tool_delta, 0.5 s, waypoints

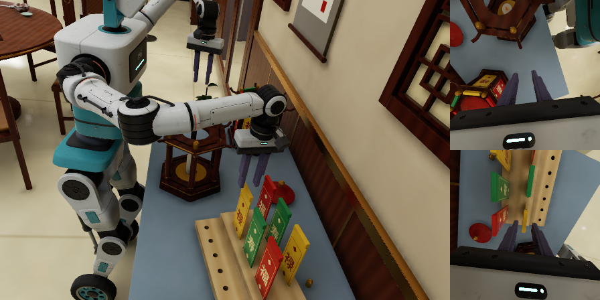R 154 579 684, -1 100 1, -96 0 -28, 34. L -18 507 1180, 0 100 0, -98 0 18, 35. Base. Camera 834, 8 57 82, 99 -15 0

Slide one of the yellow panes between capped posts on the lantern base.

R503499531501502499497 L500500500 B500500500
